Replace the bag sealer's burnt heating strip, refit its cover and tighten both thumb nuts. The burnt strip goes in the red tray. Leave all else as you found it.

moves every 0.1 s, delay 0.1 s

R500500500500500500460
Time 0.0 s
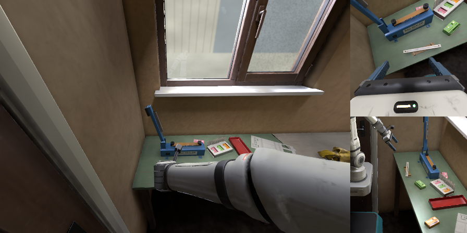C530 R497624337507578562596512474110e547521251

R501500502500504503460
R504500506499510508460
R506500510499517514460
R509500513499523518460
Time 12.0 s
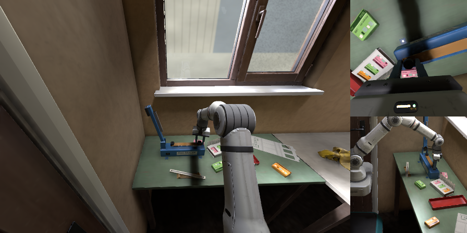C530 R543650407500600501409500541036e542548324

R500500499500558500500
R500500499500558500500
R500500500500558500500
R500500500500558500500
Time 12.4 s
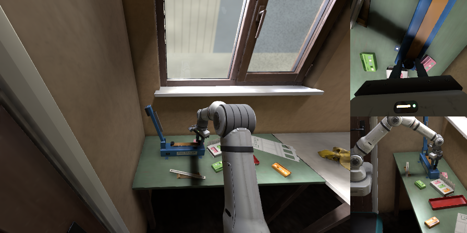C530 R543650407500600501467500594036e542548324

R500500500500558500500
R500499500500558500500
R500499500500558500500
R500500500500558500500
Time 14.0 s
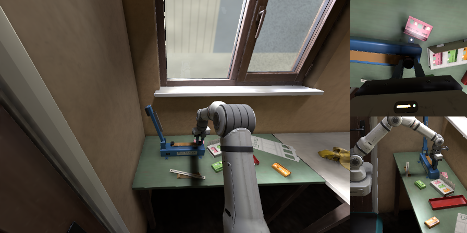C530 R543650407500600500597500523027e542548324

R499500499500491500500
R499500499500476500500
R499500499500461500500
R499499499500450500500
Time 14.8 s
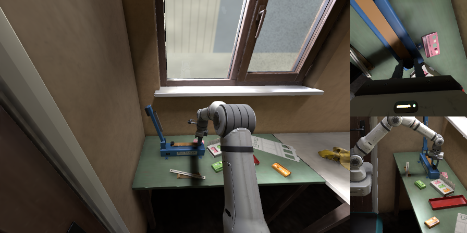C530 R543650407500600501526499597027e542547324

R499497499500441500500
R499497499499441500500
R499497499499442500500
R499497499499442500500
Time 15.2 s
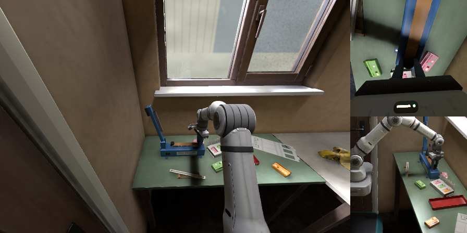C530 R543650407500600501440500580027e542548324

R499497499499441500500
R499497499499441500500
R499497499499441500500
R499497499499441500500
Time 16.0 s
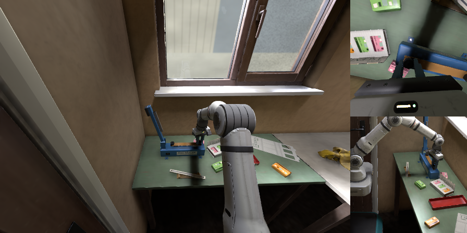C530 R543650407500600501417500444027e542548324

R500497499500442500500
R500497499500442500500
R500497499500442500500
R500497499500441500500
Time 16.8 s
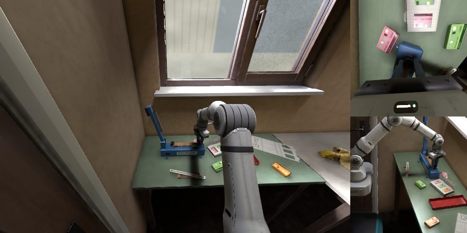C530 R543650407500600501568500426027e542547324

R500497499500447500500
R500497499499454500500
R500497499499469500500
R500497499500485500500
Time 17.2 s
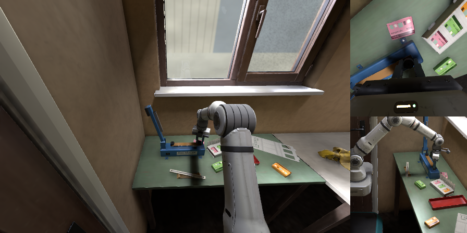C530 R543650407500600500595500470027e542547324

hold
hold
R500499499
hold
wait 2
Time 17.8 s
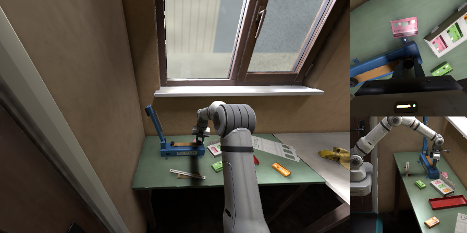C530 R543650407500600501596500474027e542547324

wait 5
R500499500500500500510
R500499500500500500509
hold
R500500499
R500500499500504500500
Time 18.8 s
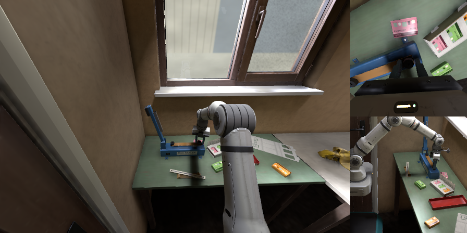C530 R543649407500600501596500474036e542547324

R500499499500517500500
R500499500500533500500
R500499500500546500500
R500500500500554500500
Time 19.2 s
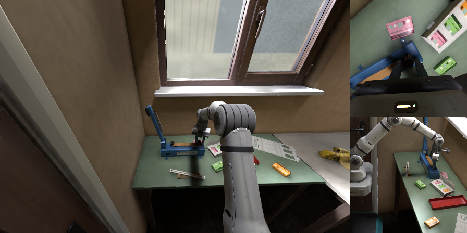C530 R543649407500600501579500439036e542547324

R500500500500557500500
R500501500500558500500
R500501500500558500500
R500500500500558500500
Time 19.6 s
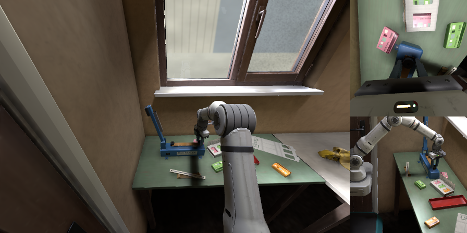C530 R543650407500600501521501402036e542547324

R500500500500558500500
R500500500500558500500
R500500500499558500500
R500500500499559500500
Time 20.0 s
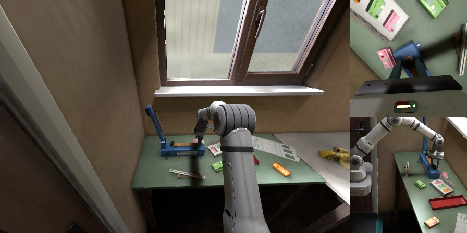C530 R543650407500600501444500417036e542548324

R500500500500559500500
R500499499500558499500
R500499499500558499500
R499499500500558500500
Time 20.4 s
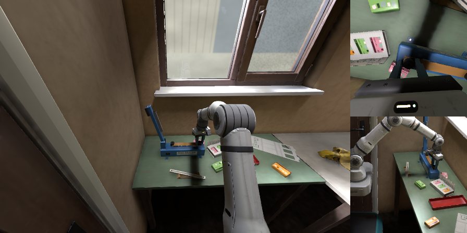C530 R543650407500600500400500494036e542548324

R500500500500558500500
R500500500500558500500
R500500500500558500500
R500500500500558500500
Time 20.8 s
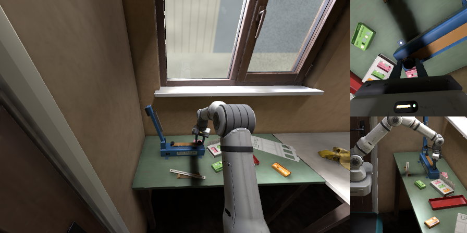C530 R543650407500600500420500560036e542548324

R500499499500558500500
R500500500500558499500
R500500500500558499500
R500500500500558500500
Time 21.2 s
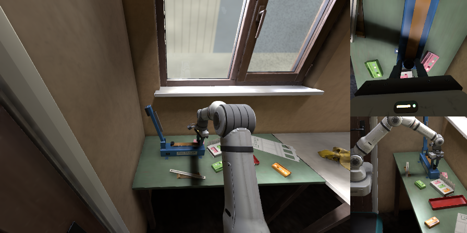C530 R543650407500600500498500600036e542548324

R500499500500558500500
R500499500500558500500
R500500500500558499500
R500500499500556499500
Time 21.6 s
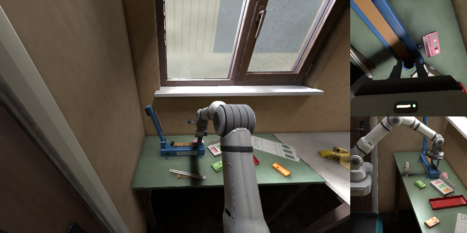C530 R543650407500600500563500577036e542548324

R500500499500549500500
R500499500501538500500
R500500500501521500500
hold
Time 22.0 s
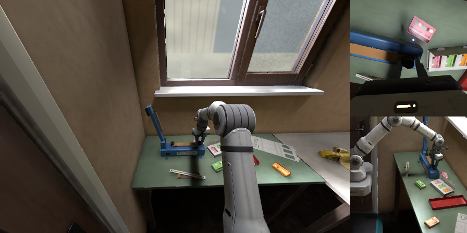C530 R543650407500600500597500526036e542547324

R500500500
hold
R500499500500500500488
hold
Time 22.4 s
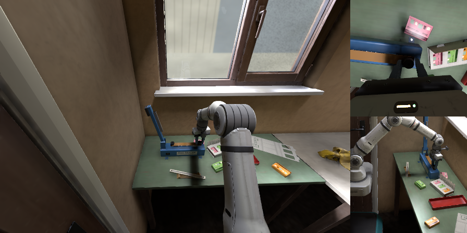C530 R543650407500600501597500524031e542547324

R500500500
hold
hold
R499500500500489500496
R499500500500475500500
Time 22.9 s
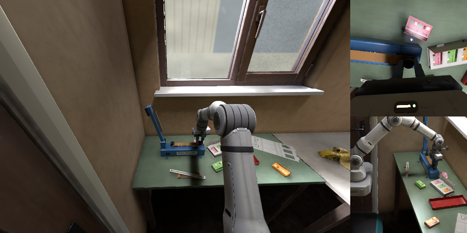C530 R543650407500600501597500524027e542547324

R499500500500460500500
R499499500500449500500
R499499500500443500500
R499498500500442500500
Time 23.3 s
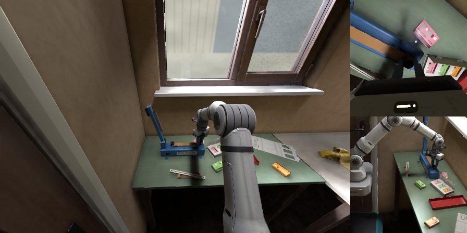C530 R543650407500600501568500574027e542547324

R499498499500441500500
R499497499500441500500
R499497499500441500500
R499497499500441500500
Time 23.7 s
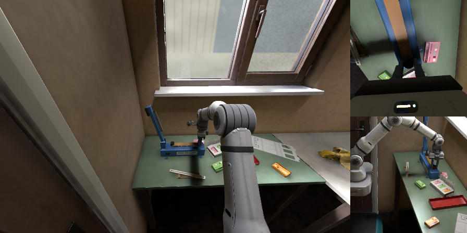C530 R543650407500600501494499600027e542547324

R499497499500441500500
R499497499500441500500
R499497499499442500500
R499497499499442500500
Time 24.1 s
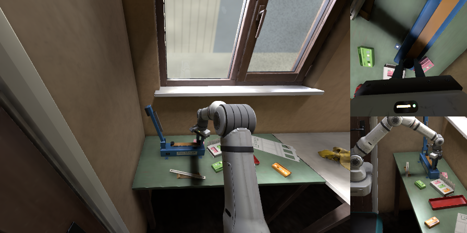C530 R543650407500600501423500564027e542548324

R499497498500441500500
R499497498499441500500
R499497498499441500500
R499497498500441500500
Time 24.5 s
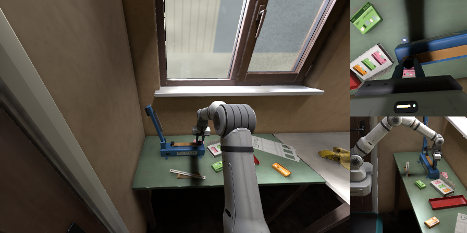C530 R543650407500600501401500490027e542547324

R500497498500441500500
R500497498499441500500
R500497498499441500500
R500497499500441500500
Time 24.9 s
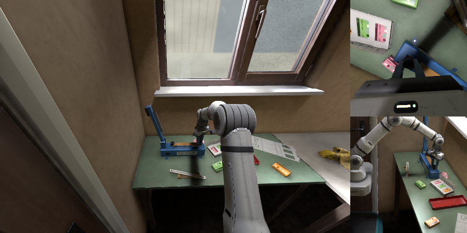C530 R543649407500600500439500421027e542547324

R500497499500442500500
R500497499500442500500
R500497499499442500500
R500497499499441500500
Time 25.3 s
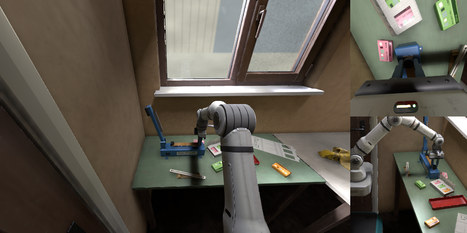C530 R543649407500600500525500403027e542547324

R500497499500442500500
R500497499500442500500
R500497499499447500500
R500497500499455500500
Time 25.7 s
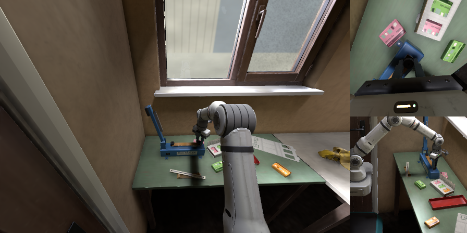C530 R543649407500600501582500443027e542547324

R500497500500471500500
R500497500500487500500
hold
hold
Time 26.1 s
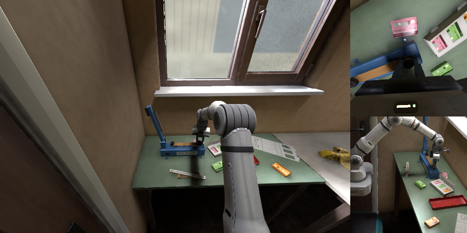C530 R543649407500600501597500474027e542547324

R500499500
hold
hold
hold
R500500500
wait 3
R500500500500500500510
R500500500500500500509
hold
hold
